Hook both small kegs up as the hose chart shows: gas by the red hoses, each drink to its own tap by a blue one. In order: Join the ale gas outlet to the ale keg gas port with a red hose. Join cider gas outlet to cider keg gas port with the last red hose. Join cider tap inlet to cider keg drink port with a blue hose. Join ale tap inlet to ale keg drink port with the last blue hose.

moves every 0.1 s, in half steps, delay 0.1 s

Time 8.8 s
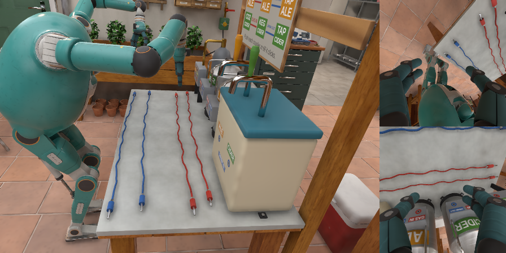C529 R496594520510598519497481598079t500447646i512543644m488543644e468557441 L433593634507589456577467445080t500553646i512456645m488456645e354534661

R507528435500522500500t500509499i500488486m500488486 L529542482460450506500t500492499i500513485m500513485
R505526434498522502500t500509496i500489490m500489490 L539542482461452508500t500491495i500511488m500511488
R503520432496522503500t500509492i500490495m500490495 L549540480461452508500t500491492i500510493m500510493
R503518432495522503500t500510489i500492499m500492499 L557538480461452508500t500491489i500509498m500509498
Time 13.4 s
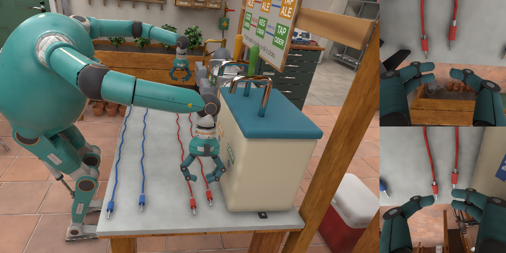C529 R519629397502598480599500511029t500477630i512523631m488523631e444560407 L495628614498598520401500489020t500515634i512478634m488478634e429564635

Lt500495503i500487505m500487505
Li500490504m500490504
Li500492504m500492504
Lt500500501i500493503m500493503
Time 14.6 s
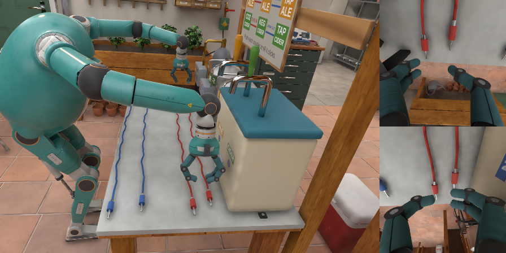C529 R519629397502598480599500511022t500481634i512519634m488519634e444560407 L495628614498598520401500489055t500519645i512447646m488447646e429564635

Rt500515502i500515505m500515505
Rt500512500i500512504m500512504 Li500498500m500498500
Rt500508501i500508504m500508504
Ri500507504m500507504
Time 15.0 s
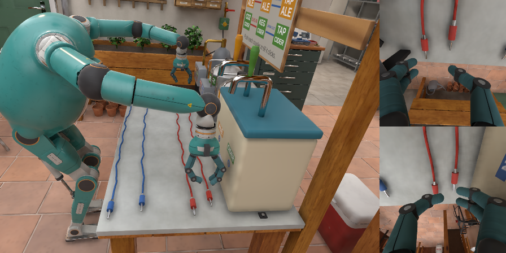C529 R519629397502598480599500511022t500496636i512535640m488535640e444560407 L495628614498598520401500489059t500519645i512443646m488443646e429564635

Ri500506503m500506503
Rt500500501i500507503m500507503
Rt500497504i500507503m500507503
Rt500492508i500507503m500507503
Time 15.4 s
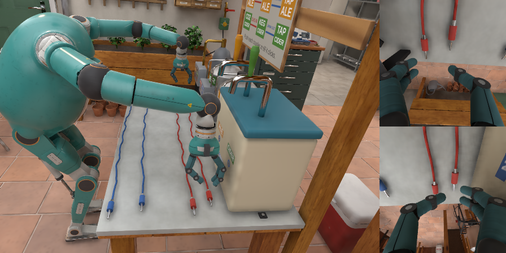C529 R519629397502598480599500511030t500496639i512543644m488543644e444560407 L495628614498598520401500489059t500519645i512443646m488443646e429564635

Ri500507502m500507502
Ri500507502m500507502
R500502500 L502502498
R501514504506500501500e507498505 L504516491494500501500
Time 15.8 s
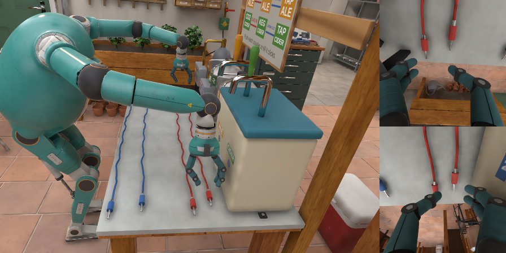C529 R519629397502598480599500511046t500489646i512552647m488552647e444560407 L495628614498598520401500489059t500519645i512443646m488443646e429564635

R504528509513500502500e510506508 L509532484490500500500
R506540511516500501500e510522508 L512544477484500499500
R502548512519500502500 L513552475481500498500
R501542506515500501500 L515546485485500497500
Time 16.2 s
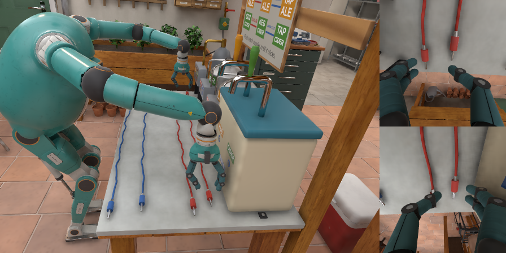C529 R519636399501600491599500511047t500489646i512553647m488553647e446564409 L497637609498599510401499489059t500519645i512443646m488443646e430569633

R500536502508500500500 L513542493491500498500
R500526502 L510532500496500499500
R500518500 L506522501
R500510500500500500500 L502510500
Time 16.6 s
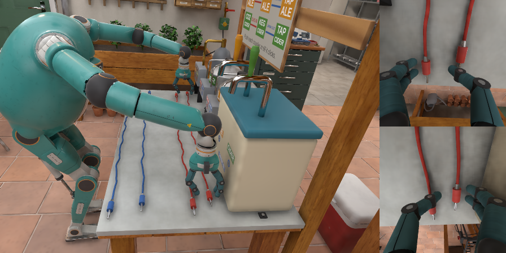C529 R519643400501600494599500511047t500489646i512553647m488553647e447568410 L499644608499600506401500489059t500519645i512443646m488443646e430573631

hold
hold
L500500502
Lt500513500i500510500m500510500
Lt500522501i500523501m500523501
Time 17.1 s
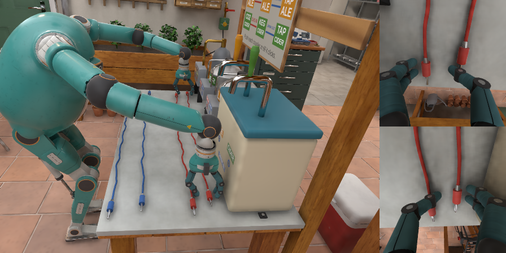C529 R519643400501600495599500511047t500489646i512553647m488553647e447568410 L499644608499600506401500489060t500522645i512445646m488445646e430574631

Lt500522500
Li500519501m500519501
Li500517500m500517500
Li500516499m500516499
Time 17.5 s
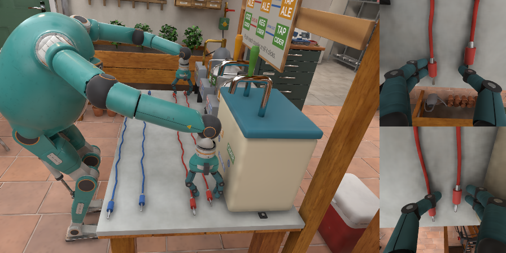C529 R519643400501600495599500511047t500489646i512553647m488553647e447568410 L499644608499600506401500489058t500542646i512467648m488467648e430574631

hold
hold
hold
hold
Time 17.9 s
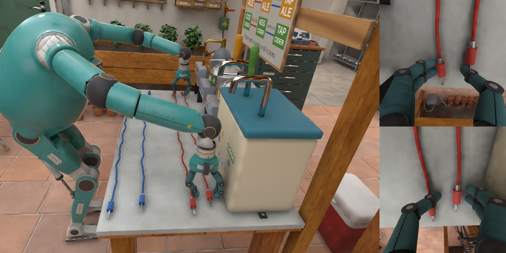C529 R519643400501600495599500511047t500489646i512553647m488553647e447568410 L499644608499600506401500489047t500543645i512479647m488480647e430574631

hold
hold
Rt500484500i500482500m500482500
Rt500482500i500479500m500479500
Rt500481500i500480500m500480500
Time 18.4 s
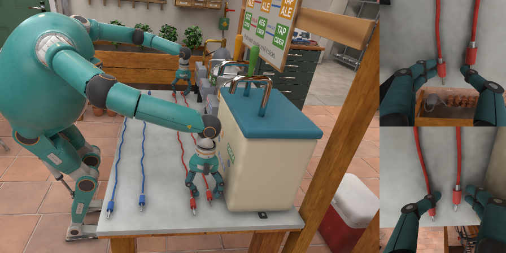C529 R519643400501600495599500511046t500482646i512545647m488545647e447568410 L499644608499600506401500489046t500543645i512480647m488480647e430574631

Rt500479500i500483500m500483500
Rt500483499i500485499m500485499
Rt500489499
hold
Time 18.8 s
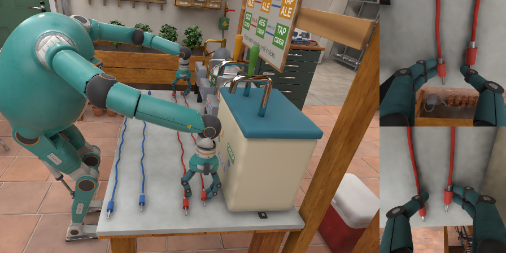C529 R519643400501600495599500511048t500459646i512524647m488524647e447568410 L499644608499600506401500489046t500543645i512480647m488480647e430574631

Ri500497500
Rm500499500
hold
hold
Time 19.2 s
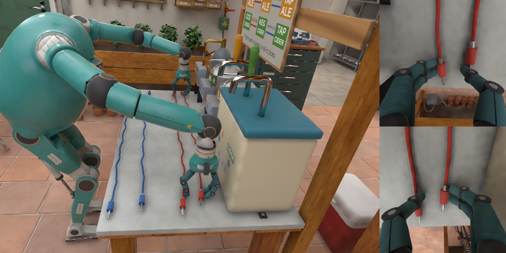C529 R519643400501600495599500511046t500457645i512520647m488520646e447568410 L499644608499600506401500489046t500543645i512480647m488480647e430574631

hold
hold
hold
R500502500498504500500t500504493i500516489m500516489 L500504500502498502500t500496493i500485489m500484489
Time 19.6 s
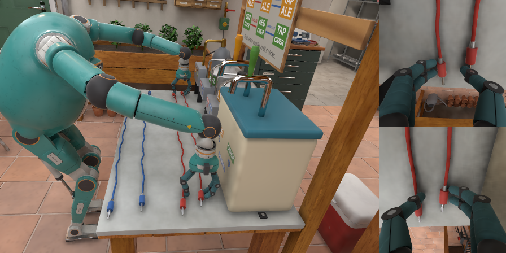C529 R519643400501600495599500511046t500457645i512520647m488520646e447568410 L499644608499600506401500489046t500543645i512480647m488480647e430574631

R500506500494506499500t500509488i500512484m500512484 L502506500506494501500t500491488i500488484m500488484
R500510500492508500500t500510485m500509486 L502508500511492502500t500490485i500490486
R500510500490510500500t500509490i500498493m500498493 L502510500511490502500t500491490i500502493m500502493
R500512500490510500500t500506495i500499498m500499498 L502510500511490502500t500494495i500508498m500508498
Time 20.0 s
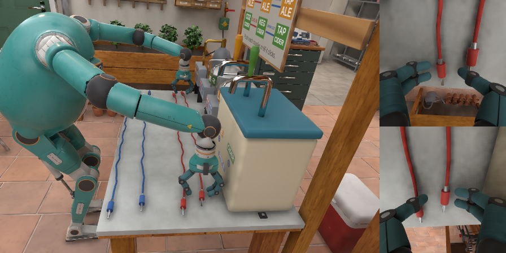C529 R519644399500600490600500506046t500467633i512530632m488530631e447568411 L500646608498599511401499484046t500533632i512470632m488470632e432574628

R500512500490510500500i500496500m500496500 L502510500511490502500i500506499m500506499
R498510500490508500500t500502501i500499499m500499500 L502510498511492502500t500496500i500505500m500505500
R500508500492506500500t500498504i500494498m500495498 L500508500508492500500t500495500i500502500m500502500
R500506500494504499500t500495502i500499500m500499500 L500506500506494501500t500499501i500502500m500502500
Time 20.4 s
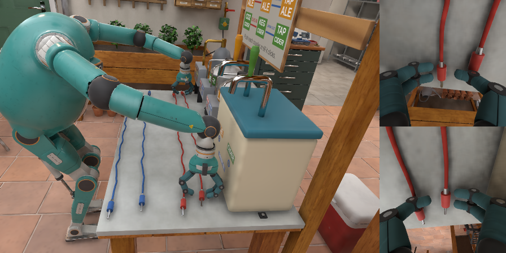C529 R519647399500598483600500500038t500471630i512527631m488527631e448569411 L500648608495598518403500478033t500528629i512477631m488477631e434575625

R500504500496504499500t500504498i500499500m500499500 L500506500t500496500i500501500m500501500
Rt500505497i500501501m500501501
Rt500506497 L500500500502500500500t500496500
hold
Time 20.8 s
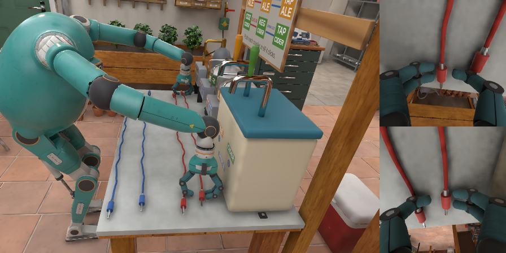C529 R519647399500598480600500497035t500473630i512525630m488525630e448569411 L500649608495598520403500476028t500523629i512478631m488478631e435575624

L500500500t500499500
Lt500501500
hold
Rt500503500i500496500m500496500 Lt500497500i500504500m500504500
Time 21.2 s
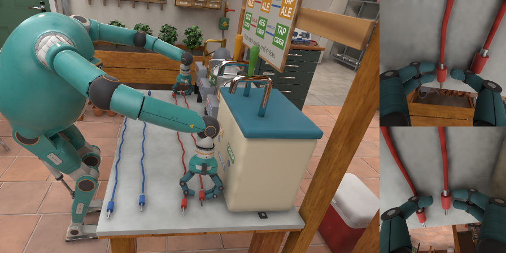C529 R519647399500598480600500497034t500475628i512525631m488526631e448569411 L500648609495598521403500476027t500522630i512478631m488478631e435575624

R500502500t500503501i500495500m500495500 L500502500t500495500i500505500m500505500
Rt500503501i500495500m500495500 L500502498i500505500m500505500
Rt500503501i500495500m500495500 Lt500497500i500505500m500505500
Ri500495500m500495500 L500500498t500497500i500505500m500505500
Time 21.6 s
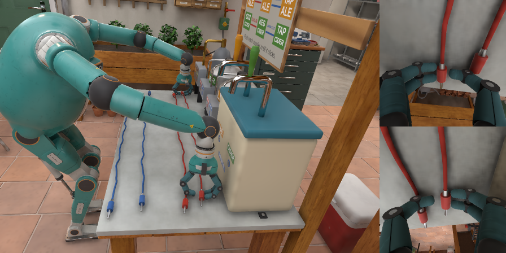C529 R519647399500598480600500497026t500478629i512521630m488521631e448569411 L500649608495598521403500476018t500518630i512483631m488483631e435575624

R500500500t500503500i500495500m500495500 Li500505500m500505500
Rt500503500i500495500m500495500 Lt500502500i500501500m500505500
Rt500504500i500495500m500495500 Lt500495496i500505497m500505497
Rt500504500i500495500m500495500 L500500500t500487492i500510494m500509494
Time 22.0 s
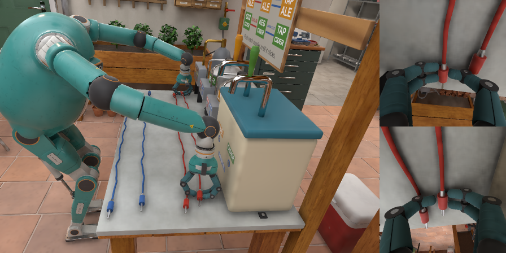C529 R519647399500598480600500497018t500481630i512515631m488515631e448569411 L500649608495598521403500476015t500518630i512486631m488487631e435575624

Rt500501499i500498500m500495500 Lt500481487i500514491m500513491
Rm500499500 Lt500483489i500513492
Rt500508496i500493497m500494497 Lt500483489i500515492m500514492
R500498500t500516491i500488493m500489493 L502498500t500484491i500514494m500513493
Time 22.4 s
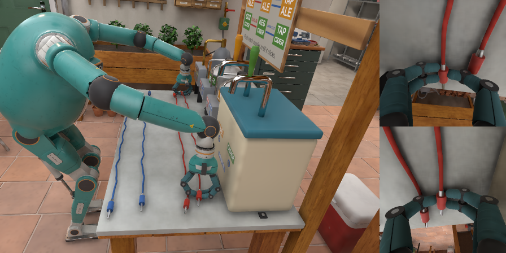C529 R519647399500598480600500497015t500481630i512513631m488512631e448569411 L500649608495598521403500476011t500516628i512487629m488488630e435575624

R498486500t500520488i500484491m500485491 L500486500t500488493i500511496m500510495
R499472504500498500500i500484491m500485491 L498472500
R495458515500492500500 L496464501500506500500
R488452529500484500500 L492464500500516500500i500511494
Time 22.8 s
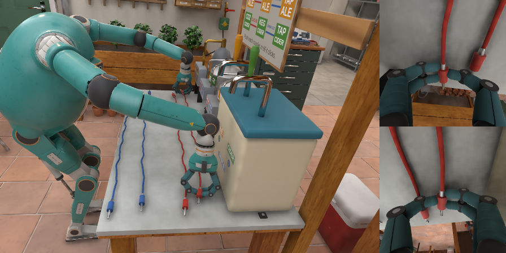C529 R519643400500598480600500499011t500484629i512512630m488511630e447566410 L500645608495598521403500476011t500515629i512487631m488488630e434573625

R482448544500474500500 L489468498500526500500
R479448555500466502500 L489474498500534502500
R476452564500462502500 L489478498500538502500e488478523
R477456566500462500500 L490478500500538500500
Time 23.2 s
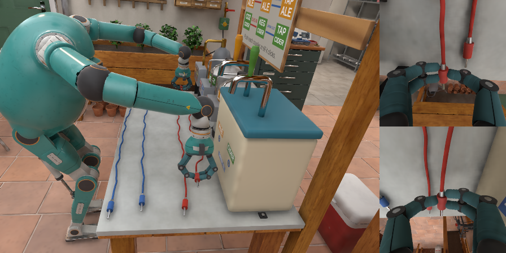C529 R515632410504598480598500519011t500484629i512512630m488511630e441558405 L498638608499598521400500497011t500515629i512487631m488488630e432569630

R477462568500462500500 L487476498498538500500
R479466569500462502500e493474497 L487476498498536500500
R481472575502462502500 L485478499500538502500
R485476577502462502500 L485480499500538502500
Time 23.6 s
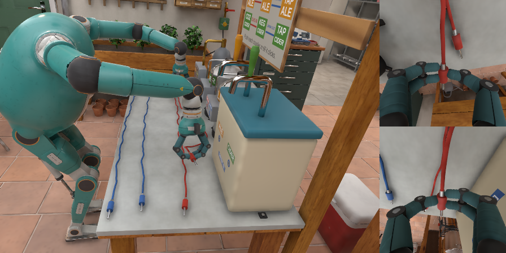C529 R510625425510598481588500547011t500484629i512512630m488511630e439553404 L495633608505598520403500525011t500515629i512487631m488488630e429565635

R485484578500462502500 L485480499500538500500
R488486580500462500500 L487478498500536500500
R490488582500460500500 L487478498500538500500
R492492581500460500500 L487478498500538500500
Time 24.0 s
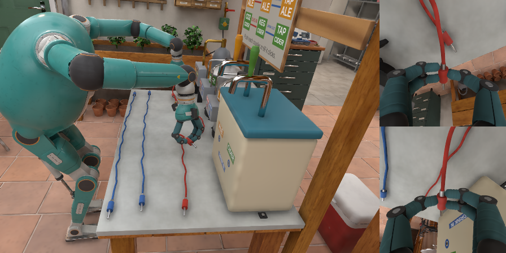C529 R507621442514598485572500570011t500484629i512512630m488511630e442554406 L493629607510598519414499551011t500515629i512487631m488488630e425562640

R492494581500462502500 L488478500500536500500
R490492582500462502500 L488478500498538502500
R490492582500462500500 L490478500498538502500
R492492581500462500500 L492476500500538500500e485480515
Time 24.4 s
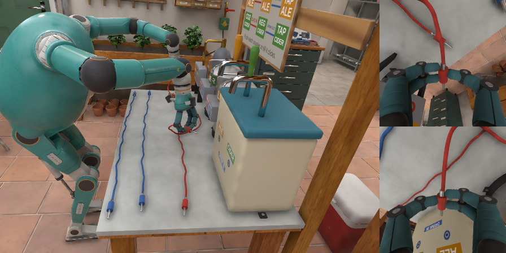C529 R506619459517598489549501587011t500484629i512512630m488511630e448557411 L490624607514598515432499573011t500515629i512487631m488488630e421560644

R496494580500462500500e533510532 L498476500500538500500e488480511
R500496582500460500500 L504478501500538500500
R504494583500460500500 L515484503500536500500
R506498580500462500500 L519494504500536500500
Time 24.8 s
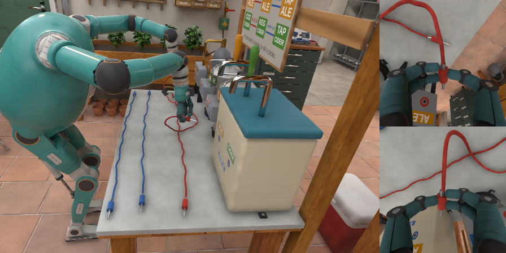C529 R505618477520598494521501598011t500484629i512512630m488511630e455560419 L490619607518598510455499589011t500515629i512487631m488488630e419557646

R514496579502462500500 L525494503500538500500
R519500576500462500500 L525496503500538500500
R520500567500466500500 L523498503500532500500
R518500560500472500500 L519500502500528500500
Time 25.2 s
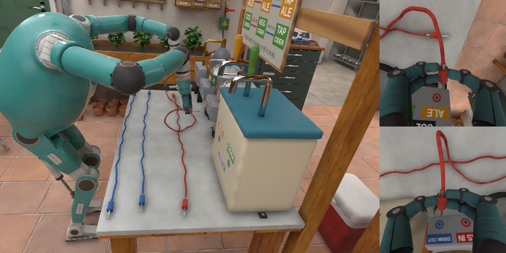C529 R509618496520598501491501600011t500484629i512512630m488511630e463564429 L496618608520598504483499599011t500515629i512487631m488488630e420558645

R515498546500482500500 L523500502500518500500
R513500534 L525500503500508500500
R508500519 L519498502
R504500507 Lt500488494i500512493
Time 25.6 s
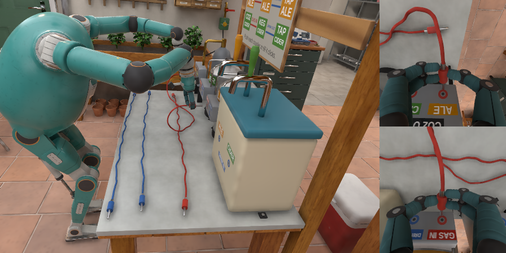C529 R511618503520598502482502598011t500484629i512512630m488511630e466565436 L500618608520598502491499600011t500515629i512487631m488488630e422558642

hold
hold
hold
R509500494500498500500 L511502504500504502500
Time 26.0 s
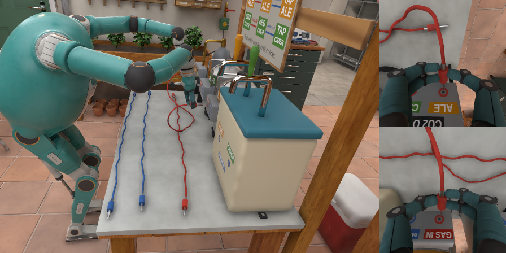C529 R512617503520598502483501598011t500484629i512512630m488511630e466565436 L501618608520598502491499600011t500516629i512487630m488488630e422558642

R519500492500496500500 L520502506501506504500
R524502495 L523500503501506504500
R522500500 L521500502
R523500502 L523500503500500500500
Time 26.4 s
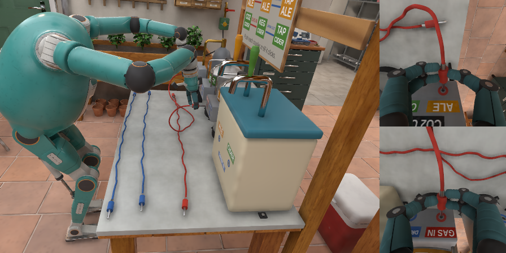C529 R515618502520598503481501598011t500484629i512512630m488511630e467565437 L504618609518598502495499600011t500516629i512487630m488488630e426559639

R523500503 L525498503
R525500503 L527498503
R527500503 L529500502
R529500502 L529500504
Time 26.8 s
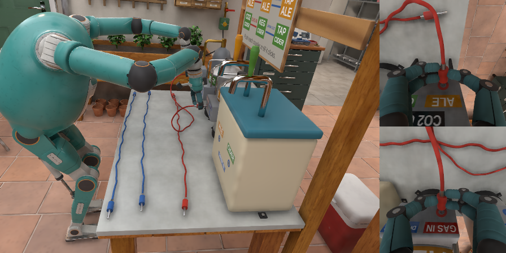C529 R521617503520598503481501598011t500484629i512512630m488511630e468566440 L510618610518598502495499600011t500516629i512487630m488488630e429560634

R527500505 L527500503
R523500503 L525498503
R529500504 L529498504t500487492i500513492m500512493
R529500504 L529498504t500484489i500514492m500513492
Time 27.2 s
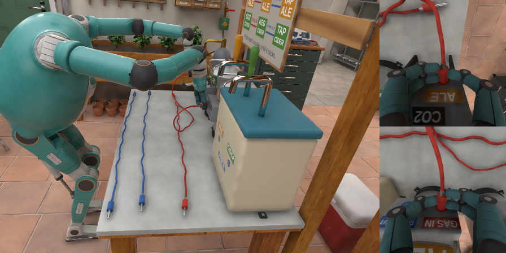C529 R523618503519598502481501598011t500484629i512512630m488511630e469566443 L513618610517599502495499600011t500516629i512487630m488488630e432560630

R527500503 Lt500483488i500516491m500515491
R519500502e502490500 L515500503e500490502
R508500500 L506500501
R502500500 L498500500
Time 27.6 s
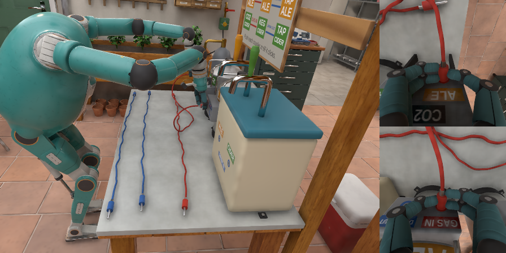C529 R523618503520598502481502598011t500484629i512512630m488511630e469565442 L513618610518598502495499600011t500516629i512487630m488488630e432559632

R498500500 L494500501
R500500500 L496500501500500500500
R504500501 L500500500
hold
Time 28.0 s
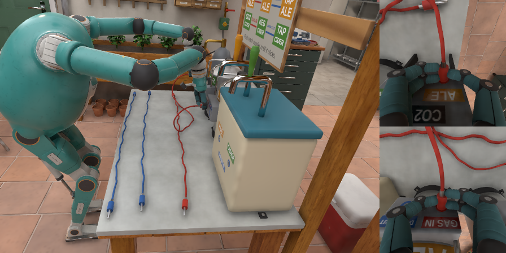C529 R523617503520598502481501598011t500484629i512512630m488511631e469565441 L513618610518598502495499600011t500516629i512487630m488488630e431559633

hold
L500500502
hold
Rt500514492i500488494m500488494 Lt500486491i500512494m500511494
R504502501t500505497i500495498m500496498 L500502500t500495497i500504498m500504498
Rt500499500i500501500m500501500 Lt500501500i500499500m500499500
Rt500498500i500502500m500502500 Lt500502500i500498500m500498500
R502498500t500497500i500503500m500503500 L498498500t500504500i500497500m500496500
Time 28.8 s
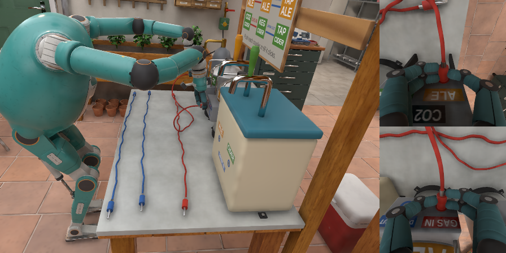C529 R523617503520598502481501598014t500482629i512513631m488512631e469565442 L513618610518598502494499600013t500517630i512485631m488487631e431559633

R491482498t500496500i500504500m500504500 L492482500t500504500i500497500m500495500
R477462497t500492501i500509499m500510499 L484464499t500507500i500493500m500491500
R452448495500506500500t500496500i500507499m500508500 L469456496500494498500t500504500m500493500
R433448489500516500500 L458460494500486498500i500496500m500496500
